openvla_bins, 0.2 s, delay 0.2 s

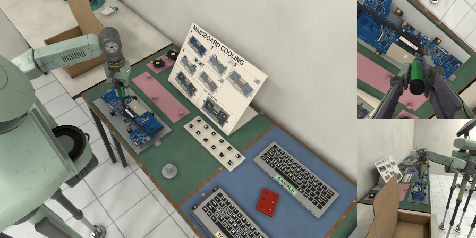R -227 -117 1108, 0 59 81, -97 -18 14, 20. Base. Camera 974, 0 -59 -81

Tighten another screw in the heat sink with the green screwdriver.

128 128 128 128 109 102 0 128 128 128
